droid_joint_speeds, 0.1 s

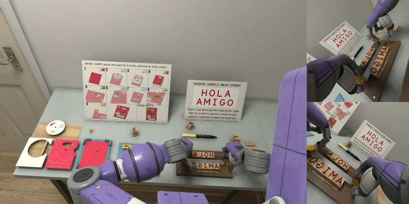R joints 80 43 -86 126 23 -82 81, 430 -77 56, 0 0 -100, 100 8 0, 33, tips 14 22 124, 24 70 125, 7 71 125, -10 40 66. L joints 66 54 -68 125 36 -62 41, 430 113 56, 0 1 -100, -87 50 0, 33, tips 15 -23 125, 24 -71 125, 6 -71 125, -10 -40 66. Torso joints 457. Base. Camera -17 260 894, 67 -1 -74, 4 -100 5

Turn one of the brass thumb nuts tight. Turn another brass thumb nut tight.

[0.25, 0.25, -0.24, -0.04, 0.27, 0.84, -0.72, 0.66, 0.000, 0.000, 0.000, 0.000, 0.000, 0.000, 0.000, 0.000, 0.000, 0.000, 0.000, 0.000, -0.01, 0.00, 0.00, -0.01, 0.00, 0.01, -0.01, 0.66, 0.000, 0.000, 0.000, 0.000, 0.000, 0.000, 0.000, 0.000, 0.000, 0.000, 0.000, 0.000, 0.002, 0.000, 0.000, 0.00]
